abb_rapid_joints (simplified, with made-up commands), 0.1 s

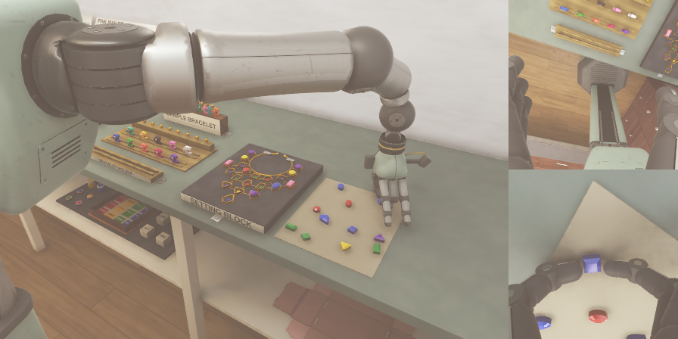R joints 89 56 -119 54 -68 15 -111, 527 -596 6, -5 -2 -100, -92 -38 6, 19, tips 0 -19 129, 23 101 131, 0 17 130, -23 102 129. L joints 152 5 -140 72 -85 69 -139, 542 141 495, 0 0 -100, 0 -100 0, 126, tips 0 76 145, 23 -74 147, 0 -74 147, -23 -74 147. Torso joints 728. Base. Camera -313 -558 589, 80 29 -53, 33 -94 -1
T_ROB_R: MoveAbsJ [89.2,56.4,-119.5,54.3,-67.6,15.4,-111.4], v10, fine, tool0;
T_ROB_R: g_MoveTo 18.8;
T_ROB_R: Set_thumb [0.0,-19.3,129.0];
T_ROB_R: Set_index [23.0,100.7,130.9];
T_ROB_R: Set_middle [0.0,17.1,130.3];
T_ROB_R: Set_ring [-23.0,102.3,129.0];
T_ROB_L: MoveAbsJ [152.0,4.7,-140.1,72.5,-84.5,69.0,-139.0], v10, fine, tool0;
T_ROB_L: g_MoveTo 126.1;
T_ROB_L: Set_thumb [0.0,75.7,144.9];
T_ROB_L: Set_index [23.0,-74.1,146.5];
T_ROB_L: Set_middle [0.0,-74.1,146.5];
T_ROB_L: Set_ring [-23.0,-74.1,146.5];
Set_torso [728.1];
Set_base [0.0,0.0,0.0];

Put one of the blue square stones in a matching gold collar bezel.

T_ROB_R: MoveAbsJ [89.1,56.5,-119.4,54.5,-67.5,15.3,-111.3], v10, fine, tool0;
T_ROB_R: g_MoveTo 13.7;
T_ROB_R: Set_thumb [0.0,-16.3,129.0];
T_ROB_R: Set_index [23.0,103.2,128.5];
T_ROB_R: Set_middle [0.0,13.1,130.3];
T_ROB_R: Set_ring [-23.0,102.1,129.4];
